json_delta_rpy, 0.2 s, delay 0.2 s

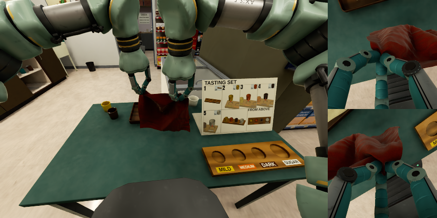R 436 -86 318, 15 -8 -99, -91 -40 -11, 0, tips 0 -9 147, 8 6 148, -5 1 147. L 501 46 317, 16 -7 -99, 23 -97 11, 0, tips 0 4 148, 11 -6 147, -6 -5 148. Base. Head -5 38. Camera 112 -8 523, 78 -7 -62, -9 -100 0

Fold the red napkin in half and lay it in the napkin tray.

{"right": {"position": {"x": 18.0, "y": -0.8, "z": 1.3}, "rotation": {"roll": -0.5, "pitch": -0.9, "yaw": 7.0}}, "left": {"position": {"x": 0.6, "y": 3.5, "z": 2.4}, "rotation": {"roll": -0.5, "pitch": -1.1, "yaw": 7.0}}}
